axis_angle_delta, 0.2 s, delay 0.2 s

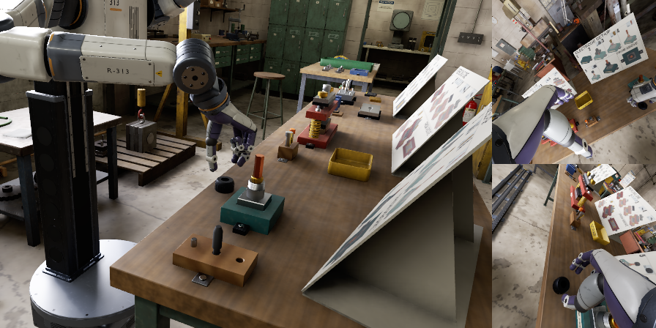R 567 -256 914, 0 0 -100, 42 91 0, 50, tips 15 14 124, 24 79 125, 6 79 125, -10 40 66, -22 39 60. L 518 -59 1268, 0 0 -100, -100 0 0, 96, tips 15 12 123, 21 -106 124, 4 -106 125, -13 -107 122, -28 -104 102. Camera 832 -931 1192, -29 89 -36, 93 35 10

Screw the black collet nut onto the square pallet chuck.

right position: 0.0 -0.1 -1.7; rotation: 0.99 -0.14 -0.04 0.2; gripper: 5.0; thumb: 0.0 0.1 0.0; index: 0.0 0.0 0.0; middle: 0.0 0.0 0.0; ring: 0.0 0.0 -0.1; little: 0.0 0.0 0.0
left position: 0.0 0.0 0.0
